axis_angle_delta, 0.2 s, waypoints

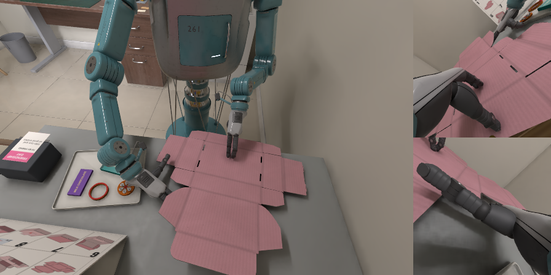R 630 -227 709, 18 16 -97, 71 66 23, 96, tips 122 1 31, 27 143 98, 5 154 102. L 478 42 753, 18 -6 -98, -94 30 -19, 90, tips 14 5 125, 21 -98 127, 3 -102 125. Base. Camera 886 -166 1333, -61 17 -77, 21 98 5

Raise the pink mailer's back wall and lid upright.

right position: 0.6 0.0 3.1; rotation: -0.81 -0.37 0.45 8.0; thumb: 0.0 0.0 0.0; index: 0.0 -0.1 0.1; middle: 0.0 -0.1 0.1
left position: 0.0 0.0 -1.2; rotation: 0.32 0.95 -0.04 7.1; gripper: 7.6; thumb: 0.2 -0.7 0.2; index: 0.0 0.0 0.0; middle: 0.1 0.3 0.0
